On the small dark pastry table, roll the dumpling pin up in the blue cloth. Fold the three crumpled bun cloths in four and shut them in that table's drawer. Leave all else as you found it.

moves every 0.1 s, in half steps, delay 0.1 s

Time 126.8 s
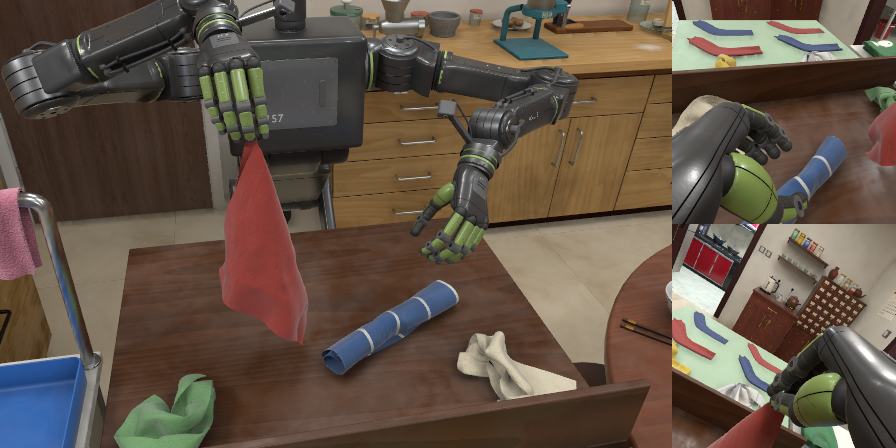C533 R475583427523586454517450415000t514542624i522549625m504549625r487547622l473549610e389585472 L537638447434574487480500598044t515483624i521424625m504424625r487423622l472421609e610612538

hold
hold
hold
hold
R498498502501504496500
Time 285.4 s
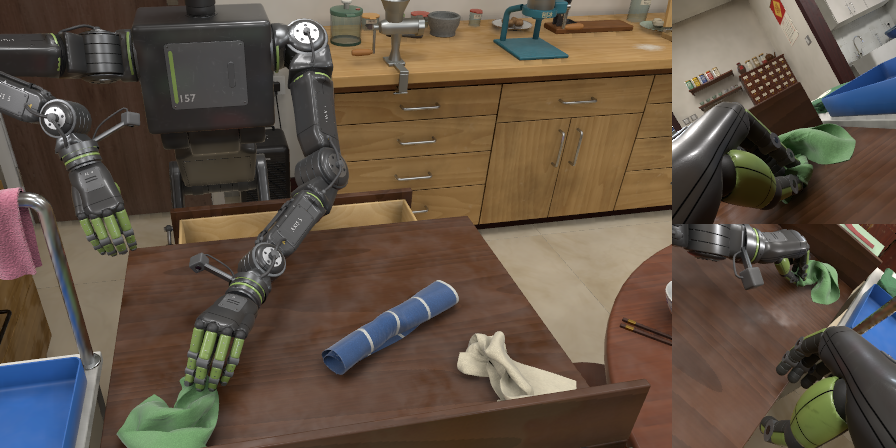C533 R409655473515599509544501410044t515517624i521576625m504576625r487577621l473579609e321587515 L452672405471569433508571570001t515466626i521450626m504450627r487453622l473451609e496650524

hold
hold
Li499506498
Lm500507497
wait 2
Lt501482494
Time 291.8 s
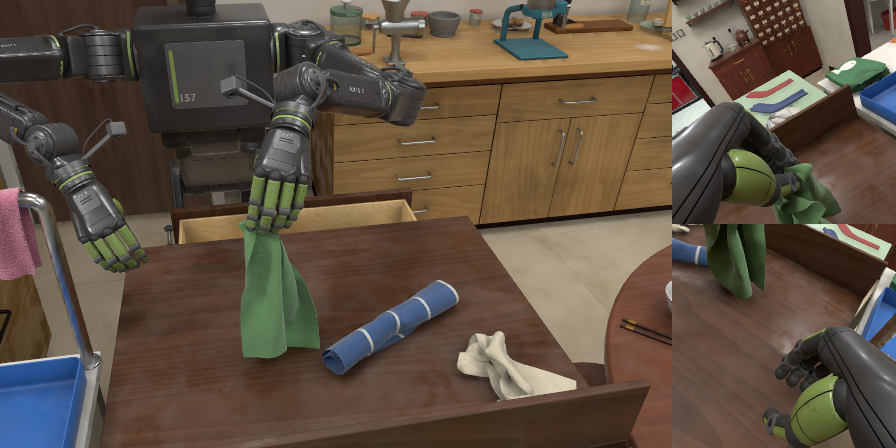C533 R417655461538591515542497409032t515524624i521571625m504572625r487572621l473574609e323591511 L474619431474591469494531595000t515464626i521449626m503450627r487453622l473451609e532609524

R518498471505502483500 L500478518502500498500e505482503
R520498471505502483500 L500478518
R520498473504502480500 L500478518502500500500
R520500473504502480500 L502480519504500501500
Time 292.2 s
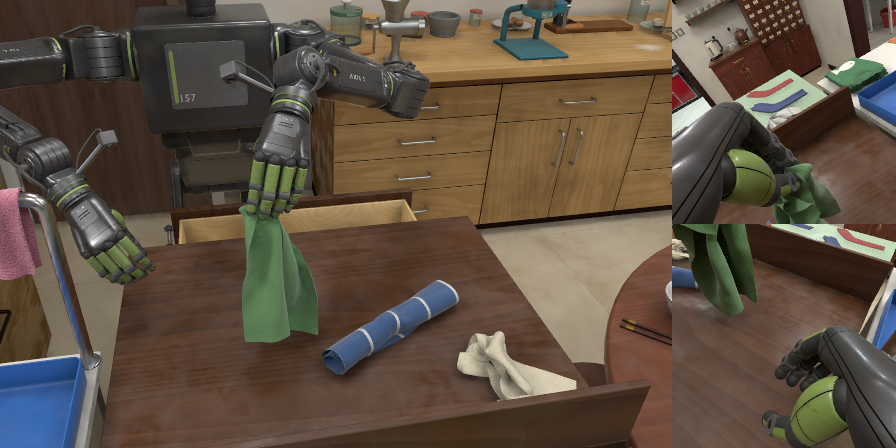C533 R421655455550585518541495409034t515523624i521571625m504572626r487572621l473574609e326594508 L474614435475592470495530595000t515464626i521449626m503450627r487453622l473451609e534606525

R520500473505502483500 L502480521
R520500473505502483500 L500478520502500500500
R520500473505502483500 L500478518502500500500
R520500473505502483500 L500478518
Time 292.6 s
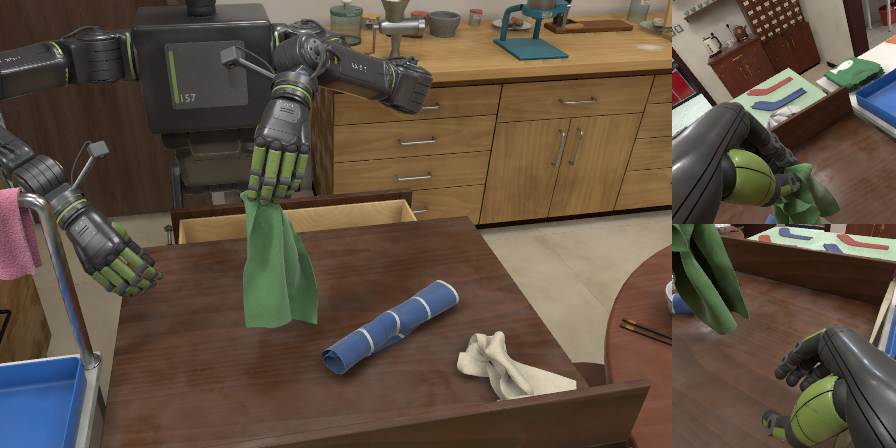C533 R426655448561577520539493408034t515523624i521571625m504572626r487572621l473574609e328600505 L474610439474592472494528596000t515464626i521449626m503450627r487453622l473451609e535604526

R519500475504502482500 L500480518502500500500
R519498477503502484500 L501480516502500500500
R516498479503500486500 L501482516502500500500
R514498482502500488500 L501484515
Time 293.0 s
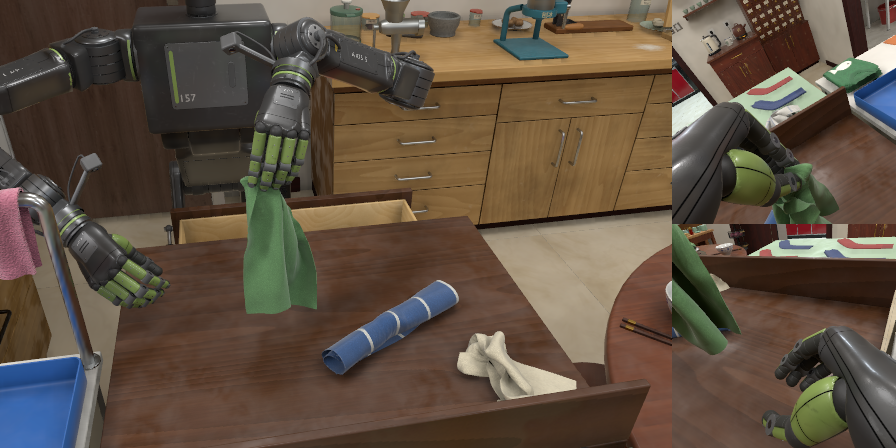C533 R430655442570568522537492407034t515523624i521571625m504572626r487572621l473574609e331608503 L474607442474593473494527596000t515464626i521449626m503450627r487453622l473451609e536602526

R510500490502502490500 L500488510502500500500
R505498495
hold
hold
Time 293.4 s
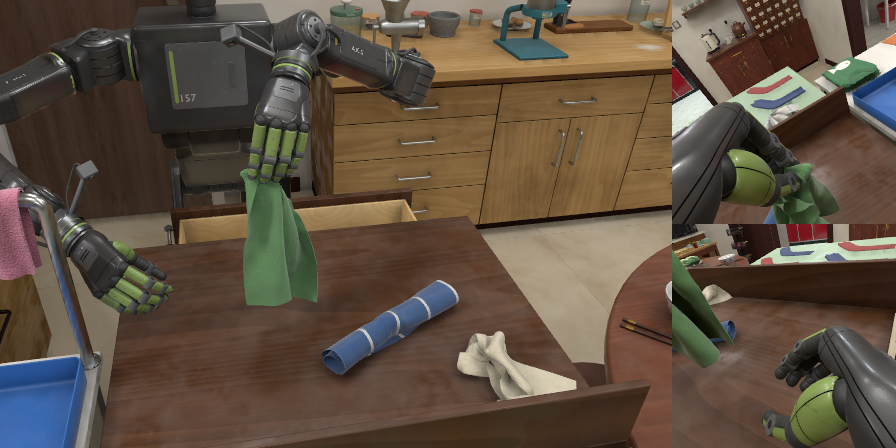C533 R432655440574564522536491407034t515523624i521571625m504572626r487572621l473574609e333614503 L474605443474593474494526597000t515464626i521449626m503450627r487453622l473451609e536601527

hold
L502498502
hold
hold
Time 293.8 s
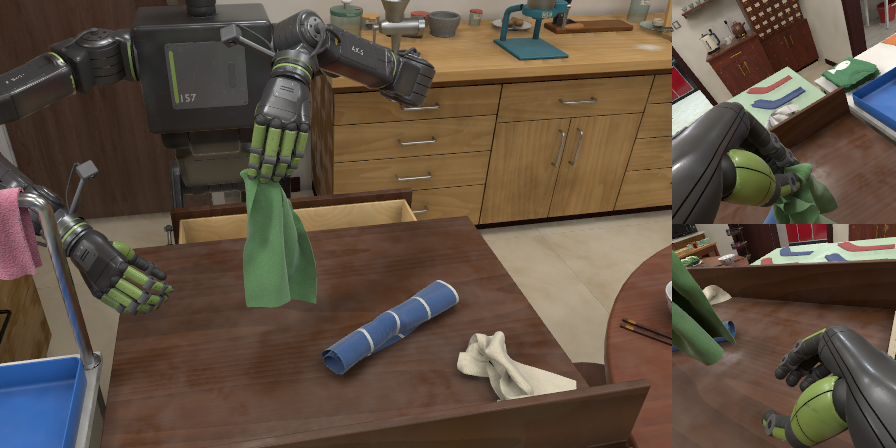C533 R432655440574564522536491407034t515523624i521571625m504572626r487572621l473574609e333614503 L474605443474593474494526596000t515464626i521449626m503450627r487453622l473451609e536601527

hold
hold
hold
hold
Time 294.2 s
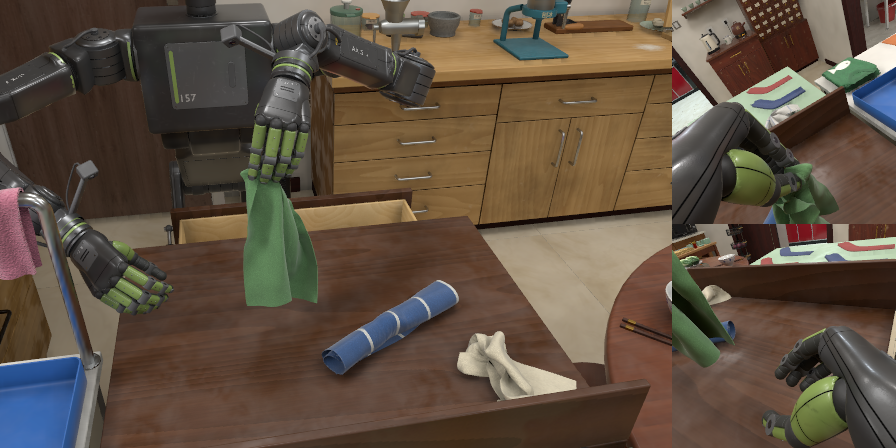C533 R432655440573564522536491407034t515523624i521571625m504572626r487572621l473574609e333614503 L474605443474593474494526596000t515464626i521449626m503450627r487453622l473451609e536601527

hold
hold
hold
hold
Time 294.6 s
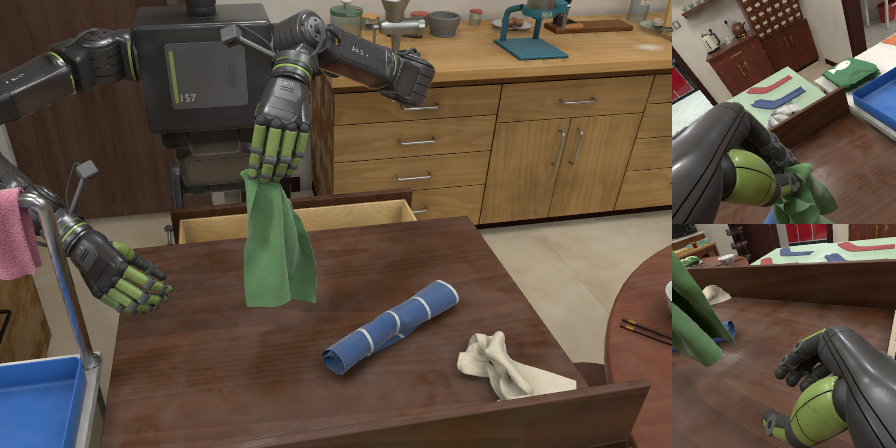C533 R432655440573564522536491407034t515523624i521571625m504572626r487572621l473574609e333614503 L474605443474593474494526596000t515464626i521449626m503450627r487453622l473451609e536601527

hold
hold
hold
hold
hold
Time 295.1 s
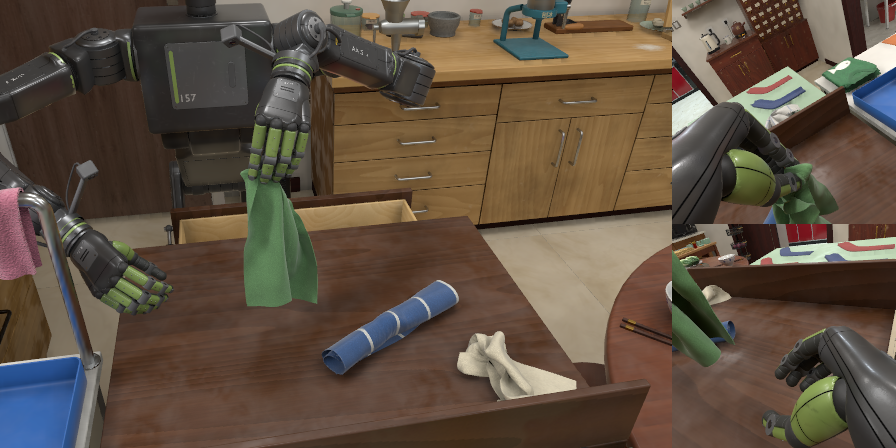C533 R432655440573564522536491407034t515523624i521571625m504572626r487572621l473574609e333614503 L474605443474593474494526596000t515464626i521449626m503450627r487453622l473451609e536601527

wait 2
R506496499502500498500t500501500i500499500m500498499r500498500l499498500
R513494494502502498500t500504499
R521492488502504498500t500499500i500501500m500499499
R525490485503504496500t500503500i500499500m500499500
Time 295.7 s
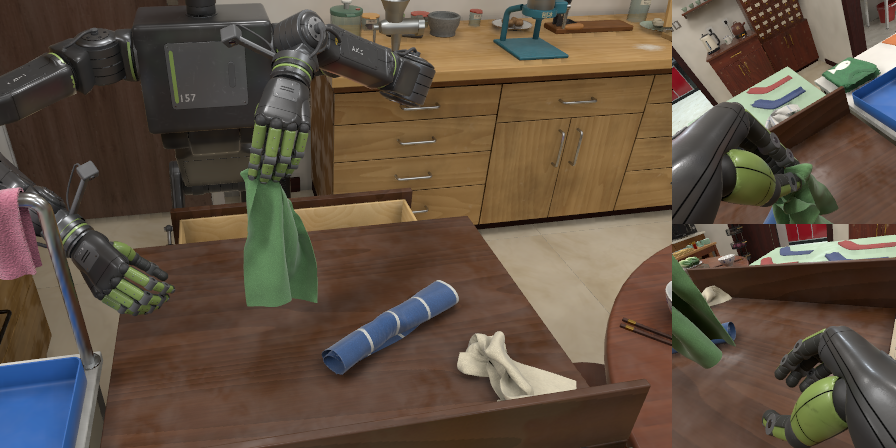C533 R433655439574563523535492407031t515524624i521570625m504570625r487571621l472573609e334614502 L474605443474593474494526596000t515464626i521449626m503450627r487453622l473451609e536601527

R530492483505506495500t501507499i500497500m500498500e525496485
R534494484505506495500t501509499i500496500e533494480
R534494484503508495500t500497500i500500501m500501500
R536496485505508495500t499494501i500502500
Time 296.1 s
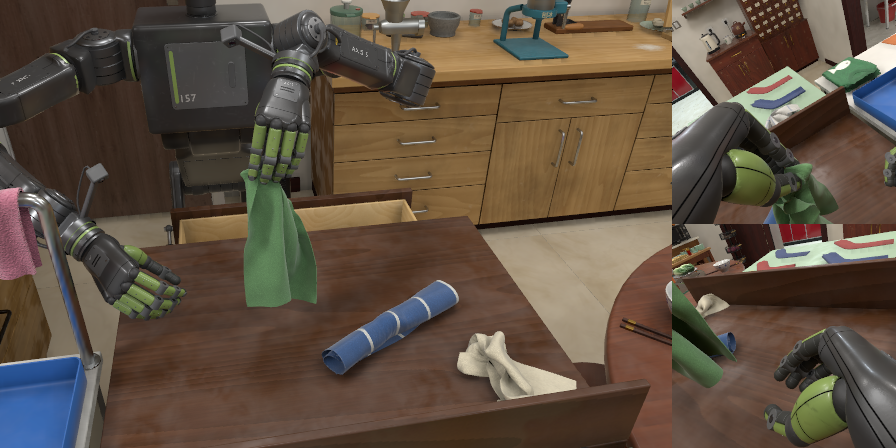C533 R439654435577560522532494405023t516530623i521568625m504568625r487570621l472572609e339613498 L474605443474593474494526596000t515464626i521449626m503450627r487453622l473451609e536601527

R535496487505506495500i500502500
R535498489505506495500
R535500491503508495500
R536500493503506495500
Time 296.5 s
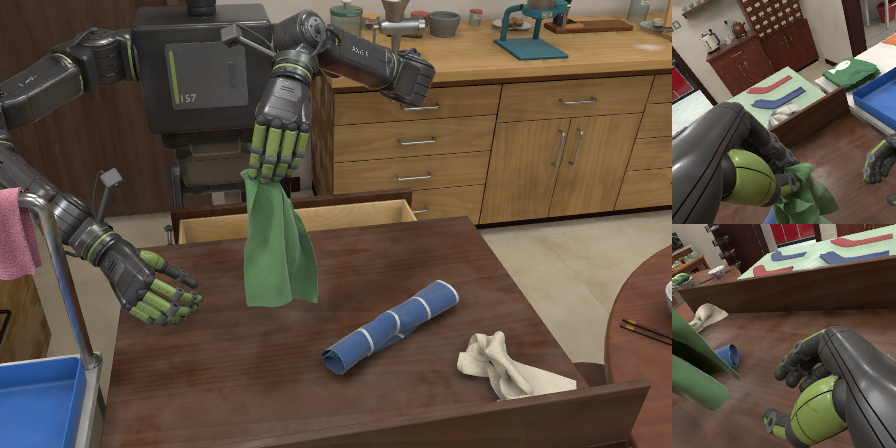C533 R447653432580556520527497404031t515524624i521570625m504570625r487570621l472572609e346613495 L474605443474593474494526596000t515464626i521449626m503450627r487453622l473451609e536601527

R538500495505506495500
R536504495505506495500
R534504494503504496500
R531506498503504496500
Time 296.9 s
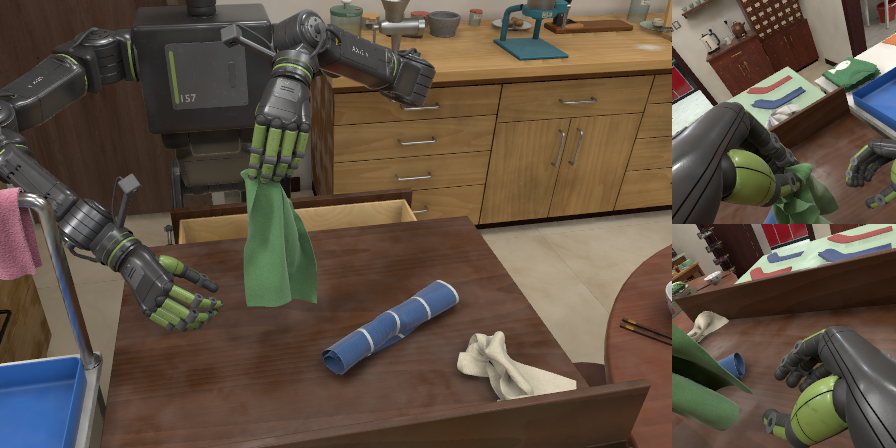C533 R454654430583552518522499403031t515524624i521570625m504570625r487570621l472572609e352613492 L474605443474593474494526596000t515464626i521449626m503450627r487453622l473451609e536601527

R524504501
R518502502502504498500
R510500502
hold
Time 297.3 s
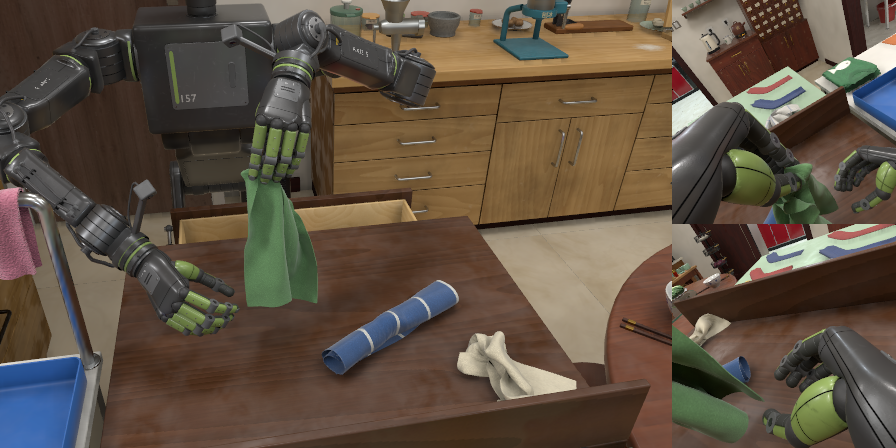C533 R460655429585550517520500402031t515524624i521570625m504570625r487570621l472572609e357613491 L474605443474593474494526596000t515464626i521449626m503450627r487453622l473451609e536601527

hold
hold
R507498505
R515498507
R521498508498498500500
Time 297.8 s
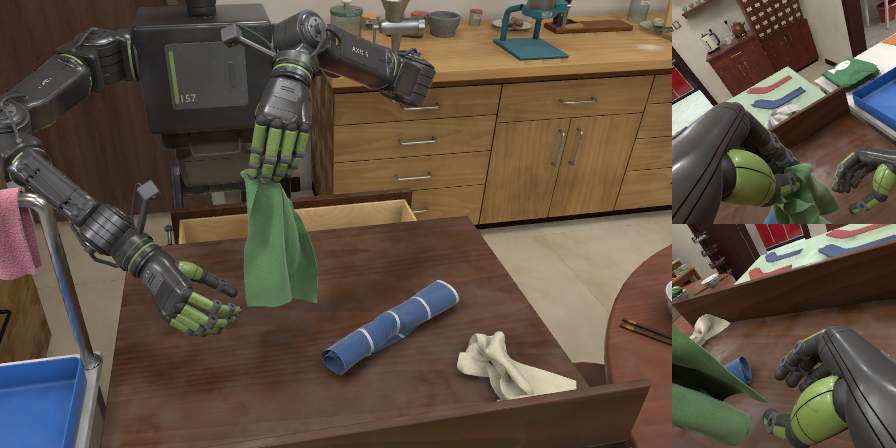C533 R461656429585550517519501402031t515524624i521570625m504570625r487570621l472572609e358612491 L474605443474593474494526596000t515464626i521449626m503450627r487453622l473451609e536601527

R521498508
R518498510
R519496508
R521498508
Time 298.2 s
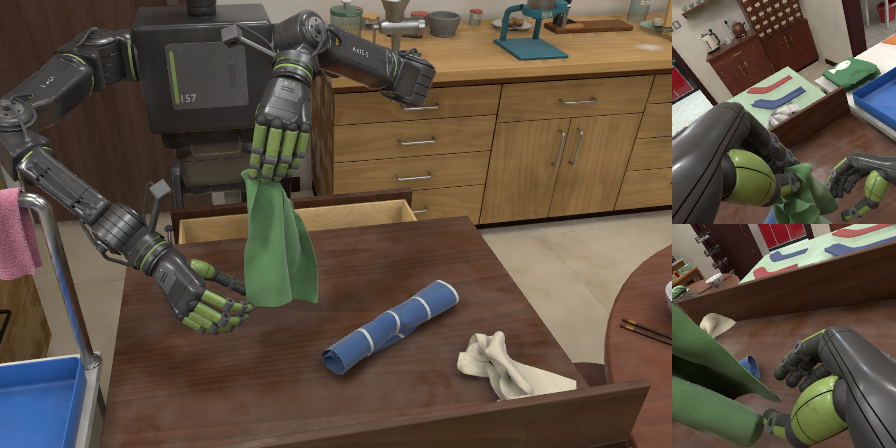C533 R466656430585550517520500402031t515524624i521570625m504570625r487570621l472572609e361611490 L474605443474593474494526596000t515464626i521449626m503450627r487453622l473451609e536601527

R519498508
hold
hold
hold
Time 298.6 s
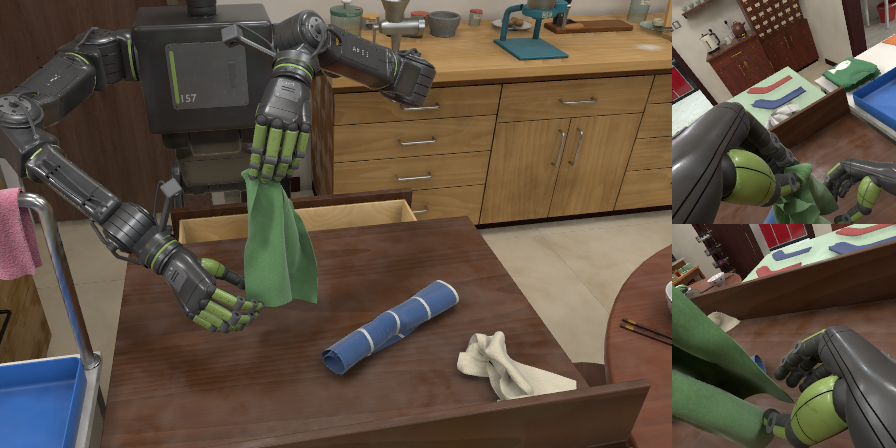C533 R469656431585550517520500402031t515524624i521570625m504570625r487570621l472572609e365610489 L474605443474593474494526596000t515464626i521449626m503450627r487453622l473451609e536601527

hold
hold
hold
hold
R499496504
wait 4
Rt500505500i500495500m500496500r500496500l500495500
hold
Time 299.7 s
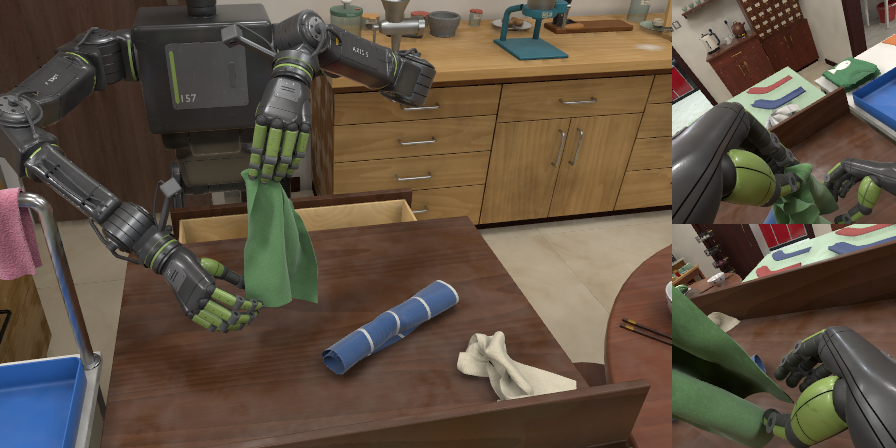C533 R469656431585550517520500402031t515524624i521570625m504570625r487570621l472572609e364609489 L474605443474593474494526596000t515464626i521449626m503450627r487453622l473451609e536601527

Ri500495500m500496500r500496500l500495500
Rt500504500i500495500m500496500r500496500l500495500
Ri500495500m500496500r500496500l500495500
Rt500503500i500495500m500496500r500496500l500495500
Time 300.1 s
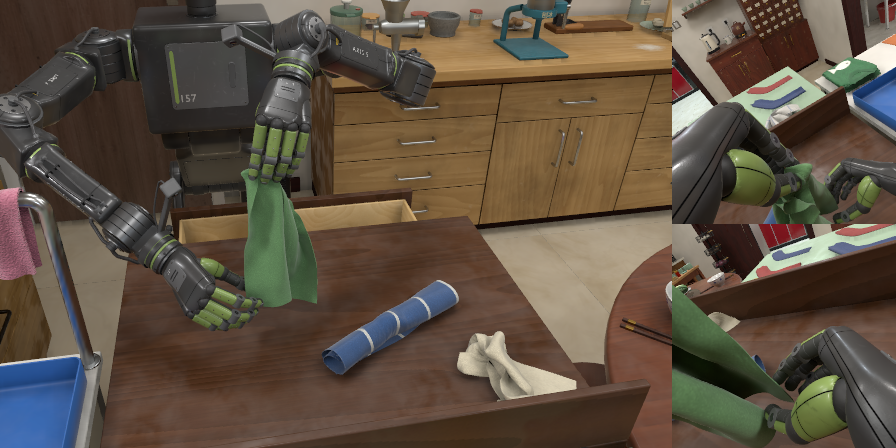C533 R469656431585550517520500402020t515530624i521564625m504565625r487565621l472566609e364609489 L474605443474593474494526596000t515464626i521449626m503450627r487453622l473451609e536601527

Rt500504500i500495500m500496500r500496500l500495500
Rt500504500i500495500m500496500r500496500l500495500
Rt500504500i500495500m500496500r500496500l500495500
Rt500504500i500495500m500495500r500496500l500495500
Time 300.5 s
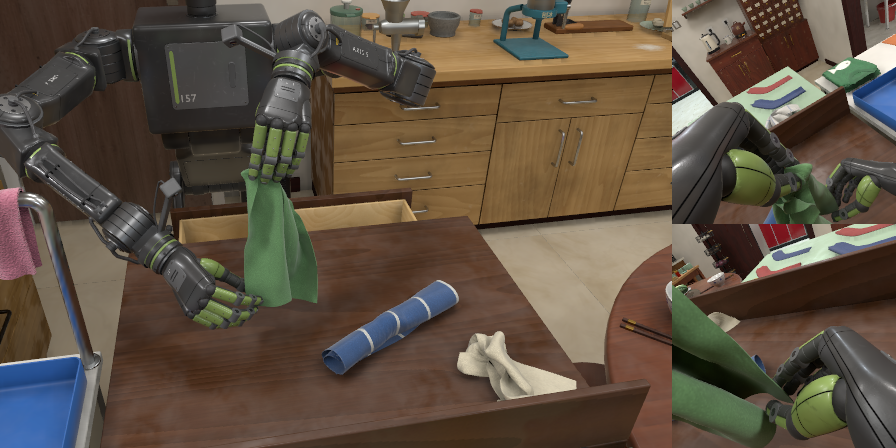C533 R469656431585550517520500402010t515534624i521557626m504560625r487560621l472560609e364609489 L474605443474593474494526596000t515464626i521449626m503450627r487453622l473451609e536601527

Rt500504500i500495500m500495500r500496500l501495500
Rt500504500i500495500m500495500r500496500l501495500
Rt500504500i500494499m500495500r500495500l500495500
Rt500505500m500495500r500495500l500496500
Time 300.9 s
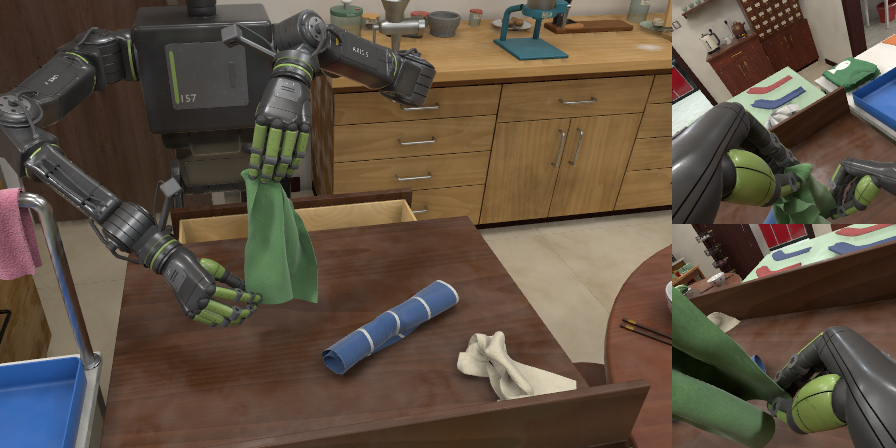C533 R469656431585550517520500402000t515538624i521552626m504554625r487555621l473553609e364609489 L474605443474593474494526596000t515464626i521449626m503450627r487453622l473451609e536601527

Rt500507500m500495500r500495500l500497500
Rt500508499m500495500r500495500
Rt501506498m500499499
Rt501511496i499492497m500498498
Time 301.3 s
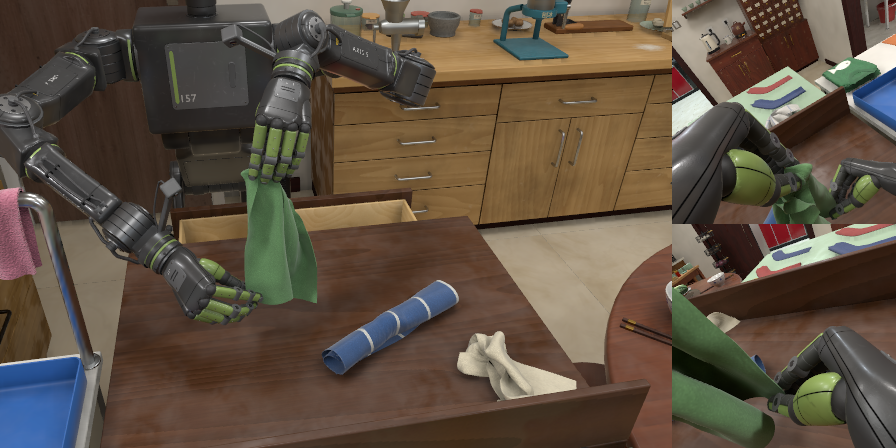C533 R469656431585550517520500402000t515539626i522552626m504549626r487549622l473549609e364609489 L474605443474593474494526596000t515464626i521449626m503450627r487453622l473451609e536601527

Rt501515495i499490496m500497498
hold
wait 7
R489492502498500502500 L503500505500500502500
R478486500497502504500 L507504505501500504500
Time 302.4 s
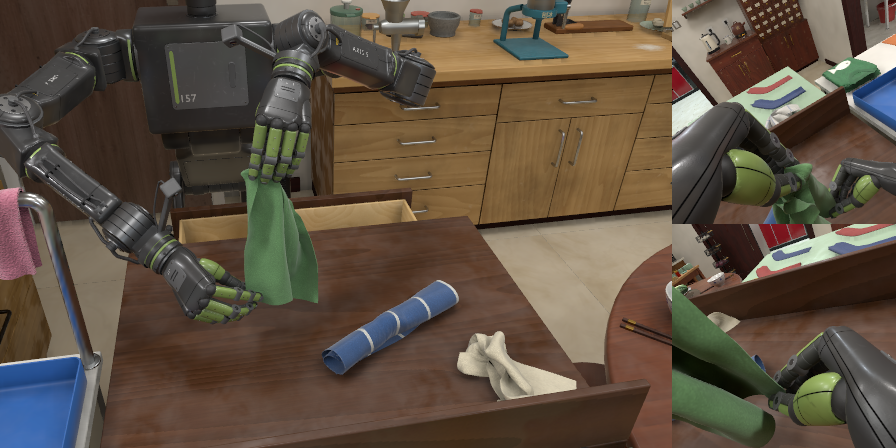C533 R469656431585550517520500402000t515541625i522551626m503549625r487547621l473549609e364609489 L474605443474593474494526596000t515464626i521449626m503450627r487453622l473451609e536601527

R465478499497502505500 L513506507503500507500
R459474500496500507500 L515510507502500509500
R451470500496500507500 L515514507502502511500
R449466500496500509500 L517516505504502513500
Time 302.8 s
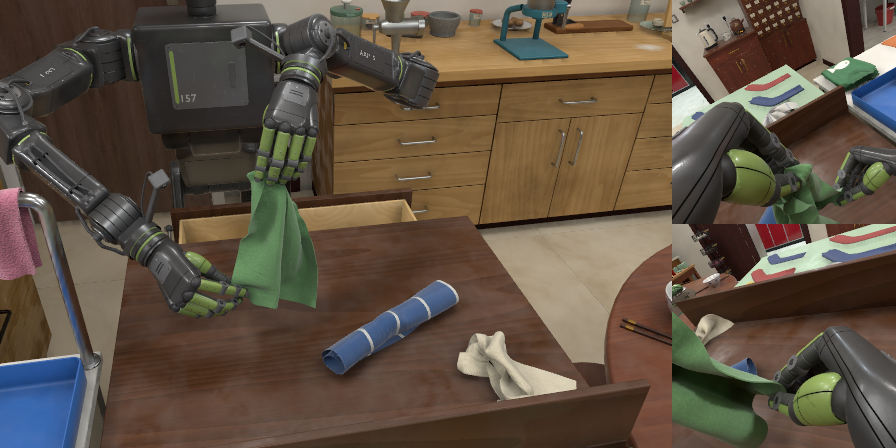C533 R462652431583554515519498402000t515541625i522551626m503549625r487547621l473549609e360603490 L476607444470592475493524597000t515464626i521449626m503450627r487453622l473451609e538603529

R451464500496500509500 L515516505504500513500
R455462501496500509500 L515516507504500513500
R458464504494500509500e479452514 L511516506504500513500
R462462505494500509500e483450515 L511516506503500515500
